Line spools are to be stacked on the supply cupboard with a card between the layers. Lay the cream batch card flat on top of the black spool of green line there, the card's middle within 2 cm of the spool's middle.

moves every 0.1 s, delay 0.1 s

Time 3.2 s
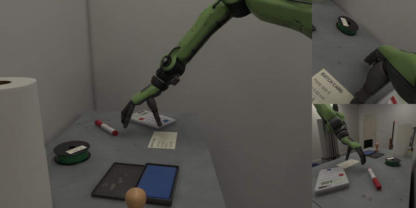C515 R492570460500600500400500492096t515488623i521606624m504606625r487607622e566470460

hold
Rt507504501i500503499m500501500
Rt537527501i501509496m500509499r500504499
Rt558557487i503525486m500522495r499513495
Rt551582467i505531479m500539482r497528485
Rt512589453i505530475m500536479r495531480
Rt487563463
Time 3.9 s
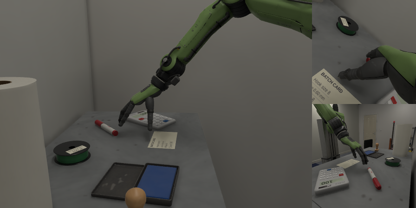C515 R492570460500600500400500492075t573538613i524627613m504629620r486620616e566470460

Rt479533481i501504496m501508493r498509492
Rt487510496i499498502m501499501
Rt495495505i493475519m500478514r501488509
Rt492479511i490441528m499425517r502448520
Rt483465511i492420521m501400482r506409497
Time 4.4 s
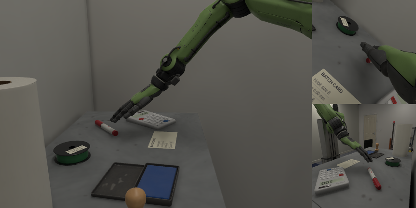C515 R492570460500600500400500492025t559600578i524635606m505646609r483639603e566470460

Rt471456501i497434507m502420456r507414459
Rt472463496i500464498m503464455r504451450
Rt481476494m501493478r502487467
Rt489488498i500497499
Rt496497498i501496499m500500498r500500495
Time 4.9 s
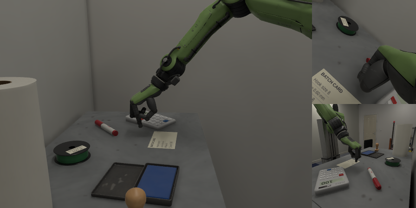C515 R492570460500600500400500492000t527548585i516554626m506544577r490540572e566470460

R503496500500499503500t499499498i501496499m500500499
R507490499499498507500t499499498
R512487499498497510500r500500499
R514486499498496512500t499500498
R514488498497495514500t499500499
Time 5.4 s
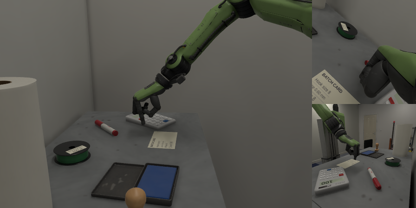C515 R494566459489599498401489489000t522544581i517549625m506544574r490540567e579472469

R512491497496496515500
R511496496496496515500
R508500496496496516500
R506505495497496516500
R504510495497497516500
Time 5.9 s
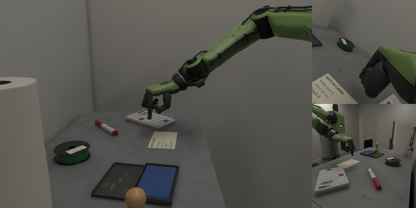C515 R499563458462592490410460483000t521544581i517548625m506544574r490540566e604497481

R502514494497497515500
R500517494498497514500
R498518494499498513500
R498517493499499511500
R498512495499499508500
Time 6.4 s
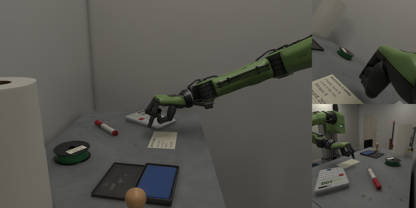C515 R499570455441579484423439481000t521544581i517548625m506544574r490540566e614524478

R499506498
hold
hold
R501504500500502500500
R501508499500503500500
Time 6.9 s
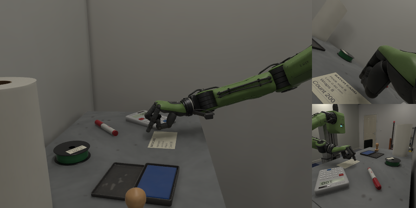C515 R498573453436575483428434481000t521544581i517548625m506544574r490540566e615533474

R500510499500503500500
R500510499500503499500
R500509500500503500500
R500509500500503500500
R500507499
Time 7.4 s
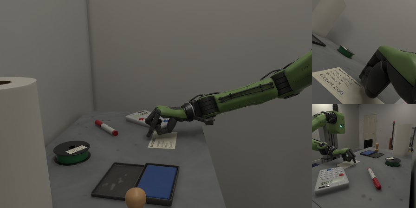C515 R498578453435575487427434485000t521544581i517548625m506544574r490540566e616539471

R501504499
R502502500
R504501500500498500500i500499500
R505501500500496500500
R507501500500494500500i500497499
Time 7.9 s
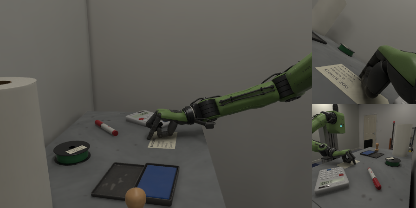C515 R499580453435575487427434485000t521544581i517550625m506544574r490540566e617540470

R510501500500492500500
R512500500500491500500
R515500500500489500500i501495498
R517500500500488500500i501494498
R519500500500487500500
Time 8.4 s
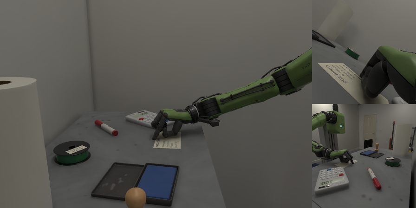C515 R504580453438575477430433474000t521544581i517551625m506544574r490540566e618535473

R521500500500486500500
R523500500500486499500i501494498
R524500500500486499500
R524500499500486500500i501493498
R524500499500487500500i501493498
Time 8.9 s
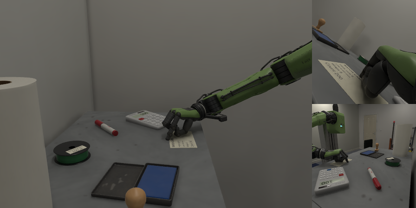C515 R517580452447575461439434456000t521544581i517551625m506544574r490540566e618525477

R523501499500488500500i501492497
R521500499500490500500i501492497
R518500499500492500500i501492497
R514500499500494500500i501492497
R508501499500496499500i501491497
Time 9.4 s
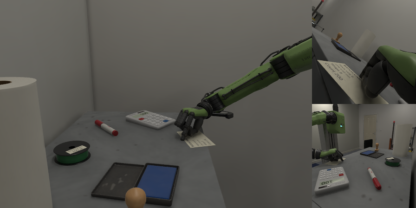C515 R528580452455575451449433445000t521544581i517549625m506544574r490540566e618521479

hold
hold
R501501499500500500500
R501500500
R501495500500498500500
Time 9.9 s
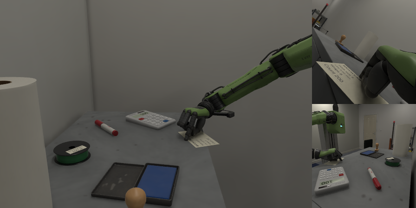C515 R529580451456575450450434444000t521544581i517547624m506544574r490540566e618520479

R501490500500496500500
R505488501498494502500i501495498
R512489502495492504500i499500500
R520493503492491506500i500502501
R527496503490492507500
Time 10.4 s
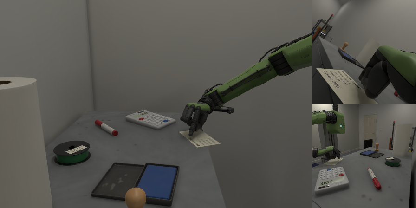C515 R534575452459569440461428443000t521544580i518544623m506544574r490540566e617520479

R531499503489493507500i500502501
R534502504488494507500i499502501
R534505503487496507500i499502501
R532508502488498507500
R526512501490501506500
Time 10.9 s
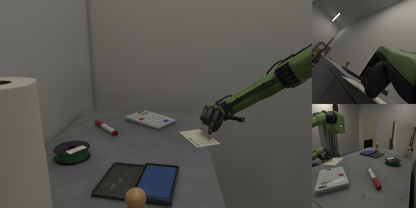C515 R550575454458550424475413457000t521544580i517547624m506544574r490540566e622529476

R520514500493503504500
R511510500496503502500
hold
hold
hold
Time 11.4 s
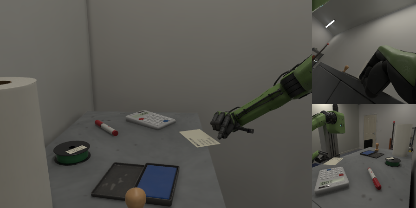C515 R556580454452540422479409466000t521544580i517546624m506544574r490540566e626538471

hold
Ri500502501
Rt500500508i499510503
Rt498492529i497529505
Rt496468542i498544502
Rt495451534i499542498
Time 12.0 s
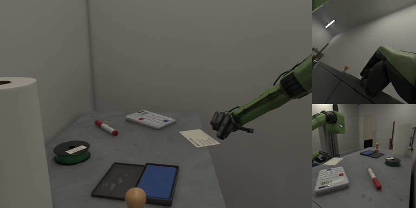C515 R556580454453541422479409465000t520542599i516564628m506544574r490540566e626538471

Rt496452516i500534495
Rt498472501
Rt499488498
Rt500496499
hold
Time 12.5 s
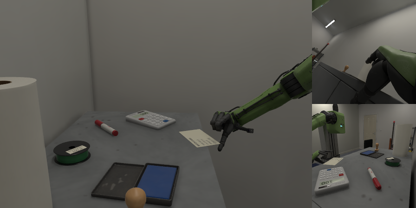C515 R556580454453541422479409465071t515488623i515605624m506544574r490540566e626538471

Rt500499500
hold
R500500499t500503501i500497501
R499501498t500511501i500488501
R499502496t500513501
R498502493500501500500t500512500i500488500
R496502492t500511500i500489500
R495502491500501500500t500513500i500488500
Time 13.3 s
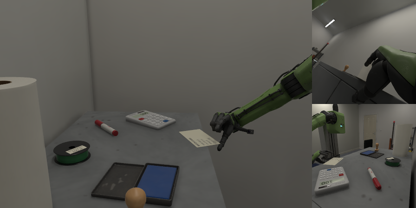C515 R556580452452541422478409466050t515502624i515590625m506544574r490540566e627539471

R495501490500501500500t500514500i500488500
R495501491t500511500i500489500
R495501492t500510500i500488500
R496500493500501500500t500509500i500489500
R497500494t500509500i500494500
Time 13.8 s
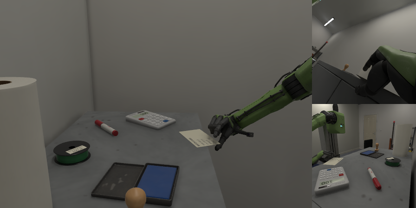C515 R553581448451541423478409466026t515518625i515574626m506544574r490540566e628539470

R498500497t500500499i500497499
R499500499t501512497i502485496m500500498r500500498
Rt500501500i500499500m500500499r500500499
Rt501512498i501490498m500500499r500500499
Rt500497501i499504502m500500501r500500501
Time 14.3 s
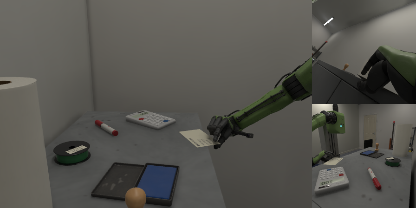C515 R552581446450541423478409466008t515529623i516561624m506544573r490540565e628539470

Rt500501501i500499501
Rt499500501i499500501
Ri500497501
Rt500505500i500496500
Rt500504500i501495500
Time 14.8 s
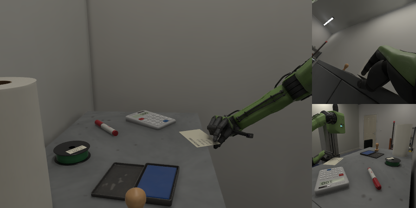C515 R552581446450541423478409466005t515532624i516559626m506543574r490540566e628539470

Rt500504501i501494500
Rt500504500i501495500
Rt500504500i501495500
Rt500506500
Ri500499500
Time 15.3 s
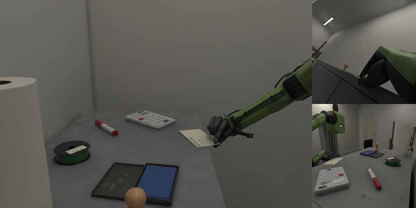C515 R552581446450541423478409466000t515537625i517553626m506544574r490540566e628539470

Rt500504498i500494498
Rt501507497i501489496m500500497r500500497
Rt501509496i502486495
Rt501510496i502489495m500500497r500500497
Rt501511496i502489496m500500497r500500497
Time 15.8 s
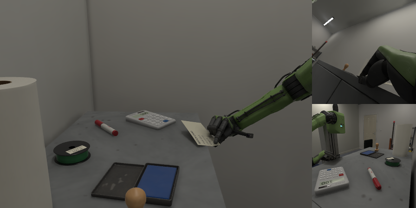C515 R552581446450541423478409466000t515539624i517550625m506544572r490540564e628539470

Rm500500497
Rm500500497r500500497
Rm500500497r500501497
R500499499
R499491500500496500500m500500497r500501497
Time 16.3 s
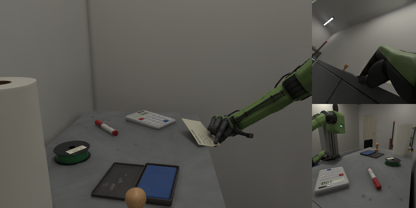C515 R552581446450541423478409466000t515540624i517550625m506544567r490540560e628539470

R498480500499492499500
R496473500499489498500
R494471499498488497500m500501498r500501499
R491467497498488497500
R486464495498489496500
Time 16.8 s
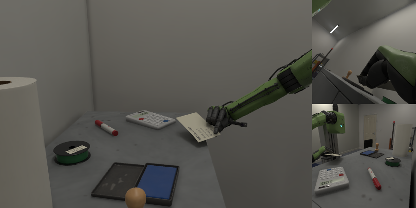C515 R551569446466540415481409465000t515540624i517550625m506544564r490542556e621532475

R480464493497491495500
R475466491497495494500
R469471487497499493500
R465475484497504493500
R461481483496509494500
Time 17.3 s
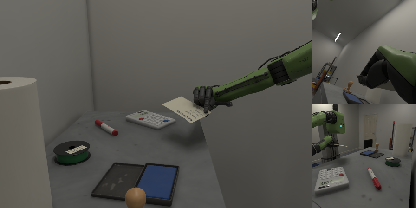C515 R538551440479539410474409467000t515540624i517550625m506545563r490542556e614528476

R458486482495513495500
R458490481495515495500
R459493481495517496500
R461497482495518496500
R463499483495518497500
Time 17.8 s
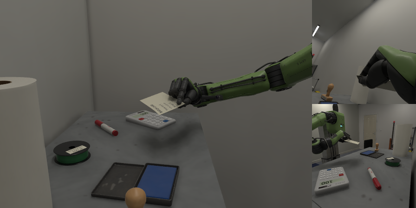C515 R516544431461534414459410483000t515540624i517550625m506545563r490542556e611536473

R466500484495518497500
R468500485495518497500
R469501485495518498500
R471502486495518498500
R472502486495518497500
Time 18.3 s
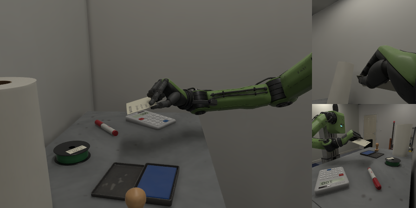C515 R498543423437529428453412506000t515540624i517550625m506545563r490542556e609549463

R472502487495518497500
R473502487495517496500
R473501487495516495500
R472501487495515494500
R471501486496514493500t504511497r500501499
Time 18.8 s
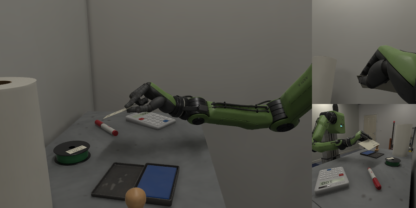C515 R484543417421528446452417528000t514540624i517550625m506545563r490542556e604562450

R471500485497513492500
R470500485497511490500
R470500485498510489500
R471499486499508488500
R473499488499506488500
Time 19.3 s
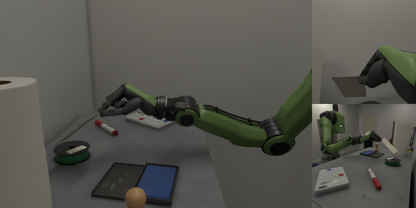C515 R466544409416540464447428545000t515540624i517550625m506545563r490543555e585570424

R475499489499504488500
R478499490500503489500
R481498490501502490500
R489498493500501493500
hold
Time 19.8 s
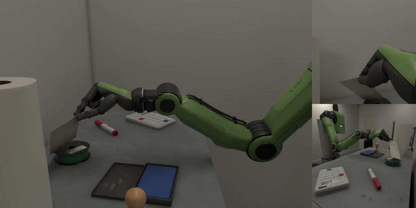C515 R454544403423556469436441549000t516539624i517550625m506545563r490543555e572566413

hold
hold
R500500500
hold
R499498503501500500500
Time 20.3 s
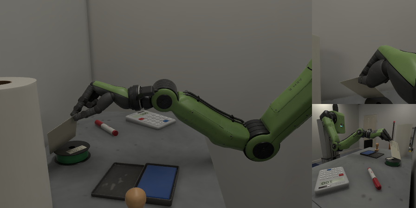C515 R454544403424557469436441550000t516539624i517550625m506545563r490543555e572566413

R500492511503501501500
R500492520504502501500
R499499525503503501500
R499508525502502501500
R499516519501502501500
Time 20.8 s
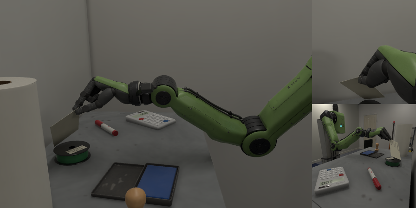C515 R454543412422557475438438549000t516539624i517550625m506545563r490543555e572564420

R499518512
R500516506500500500500
R503515500500499500500
R509520496500498500500
R512523495500498500500
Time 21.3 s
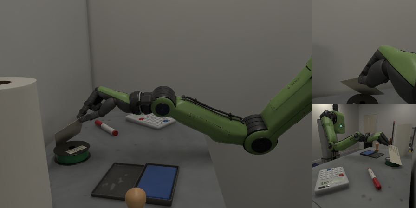C515 R454551416422557475439437549000t516539624i517550625m506545563r490543555e575566422

R511522495500498500500
R509521496500498500500
R506521497
R504519498500499500500
R504517498500499500500
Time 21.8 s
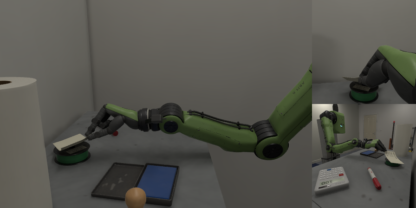C515 R459563414423557472437437546000t516539624i517550625m506545563r490543555e583570422

R503516498500499500500
R502515499
R501512499
hold
R500503500
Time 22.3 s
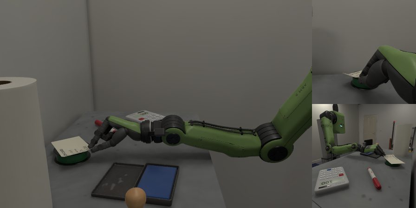C515 R461570414423557471437437545000t515539625i517550625m506545563r490543555e585571421

hold
Rt503512495i501491496
Rt502507498i501495498
Rt500501500i500499500
Rt500498500i500501500
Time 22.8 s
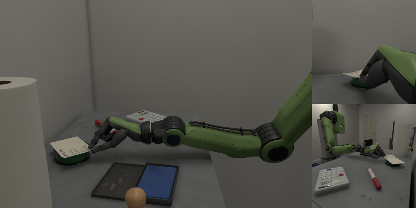C515 R461571414423557471437437545000t514539624i517551625m506545563r490543555e585571421

Rt501498500i500502500
Rt501497499i500503500
R500500499500500500500t502494499i499509500m500500502r500499502
Rt501487500i498517500r500498506
Rt501490500m500499507r500498507
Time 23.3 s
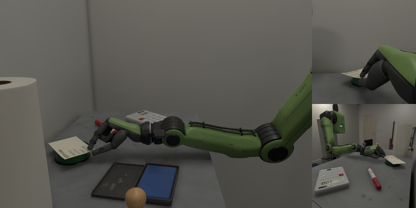C515 R461571414423557471436437545003t515533624i517556625m506545564r490543556e585571421

Rt500496500i499508500m500499504r500498507
Rt500501500i500501500m500498505r500499505
Rt500502500i500498500m500499504
Rr500500502
Rt500501500
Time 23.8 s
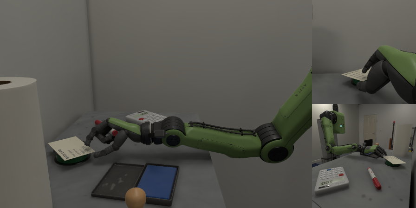C515 R461571414423557471436437545014t515526624i516567625m506542570r490540565e585571421

R502500500m500501502
R506499499
R511498499500499500500
R515495499
R518490498m500500501
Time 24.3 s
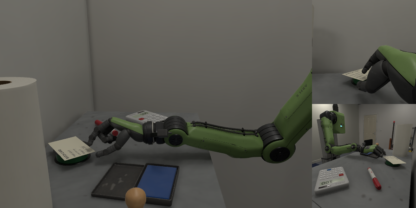C515 R464571413423557470436438545013t515527624i516566625m506543574r490540566e589572423

R520482498500499500500
R520473498
R519469498500500500500
R517469497
R512475498
